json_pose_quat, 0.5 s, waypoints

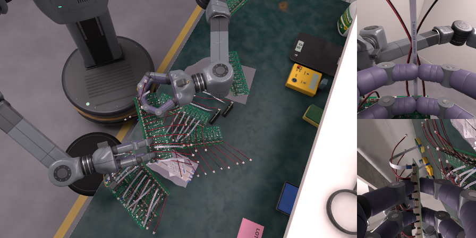R 775 114 157, -1 99 -14, -40 -13 -91, 0, tips 22 -7 175, 22 9 175, -22 10 174, -22 -5 174. L 642 124 241, -6 -99 -11, -96 3 29, 0, tips 22 9 156, 22 -7 156, -22 -9 155, -22 8 155. Camera 1043 115 1006, -36 13 -92, 32 95 1
{"right": {"position": [0.775, 0.114, 0.157], "rotation": [0.642, -0.739, 0.151, 0.136], "gripper": 0.000, "thumb": [0.022, -0.007, 0.175], "index": [0.022, 0.009, 0.175], "middle": [-0.022, 0.010, 0.174], "ring": [-0.022, -0.005, 0.174]}, "left": {"position": [0.642, 0.124, 0.241], "rotation": [0.547, 0.585, -0.463, 0.380], "gripper": 0.000, "thumb": [0.022, 0.009, 0.156], "index": [0.022, -0.007, 0.156], "middle": [-0.022, -0.009, 0.155], "ring": [-0.022, 0.008, 0.155]}}

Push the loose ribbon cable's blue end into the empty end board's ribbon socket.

{"right": {"rotation": [0.642, -0.738, 0.155, 0.140], "thumb": [0.022, 0.031, 0.147], "index": [0.022, -0.045, 0.130], "middle": [-0.022, -0.043, 0.130], "ring": [-0.022, 0.044, 0.132]}, "left": {"position": [0.643, 0.142, 0.246], "rotation": [0.548, 0.584, -0.463, 0.381], "gripper": 0.001, "thumb": [0.022, 0.007, 0.154], "index": [0.022, -0.004, 0.154], "middle": [-0.022, -0.008, 0.154], "ring": [-0.022, 0.007, 0.154]}}
